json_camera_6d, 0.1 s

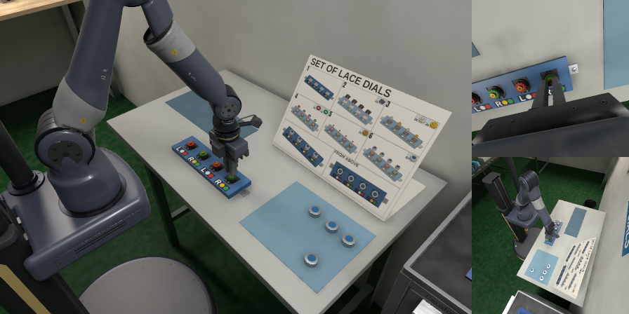R -14 35 965, 6 75 66, 65 48 -60, 11. Base. Camera 710, -6 -75 -65
{"arm": {"position": [-0.014, 0.035, 0.965], "rotation": [0.761, -0.466, 0.452, 0.646, 0.475, -0.597], "gripper": 0.011}, "base": [0.000, 0.000, 0.000]}

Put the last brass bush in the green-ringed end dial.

{"arm": {"position": [-0.013, 0.040, 0.969], "rotation": [0.761, -0.468, 0.450, 0.646, 0.474, -0.599], "gripper": 0.009}, "base": [0.000, 0.000, 0.000]}
